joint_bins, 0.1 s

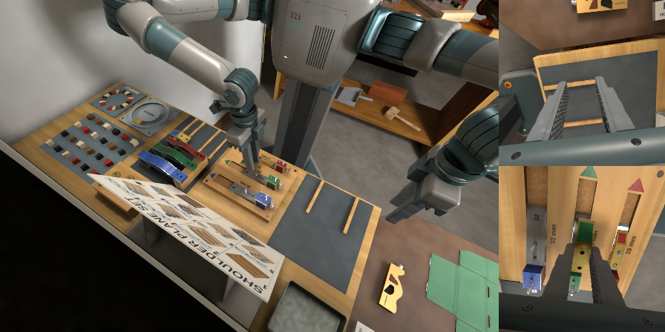R joints 100 20 -106 115 -87 63 5, 497 23 83, 0 19 -98, -100 2 0, 23. L joints 110 70 -103 118 -82 92 -44, 492 408 169, 0 0 -100, 100 -2 0, 40. Torso joints 729. Base. Camera 870 211 649, -51 -28 -81, -51 86 3

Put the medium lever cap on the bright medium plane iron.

126 127 128 126 127 127 127 0 128 128 128 128 128 128 128 79 128 128 128 128
